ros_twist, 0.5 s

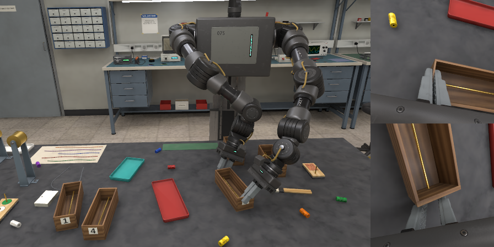R 510 -53 23, 30 -38 -87, 33 -82 47, 21. L 700 19 46, 25 -63 -74, -93 -37 0, 3. Base. Camera 1492 -102 635, -92 -9 -37, -9 100 -2

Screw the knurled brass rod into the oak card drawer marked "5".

right_twist: {linear: {x: 0.002, y: -0.005, z: -0.003}, angular: {x: 0.63, y: 0.26, z: 0.00}}
right_gripper: {position: 0.000}
left_twist: {linear: {x: 0.000, y: 0.000, z: 0.000}, angular: {x: 0.00, y: 0.00, z: 0.00}}
left_gripper: {position: 0.000}
cmd_vel: {linear: {x: 0.000, y: 0.000}, angular: {z: 0.000}}
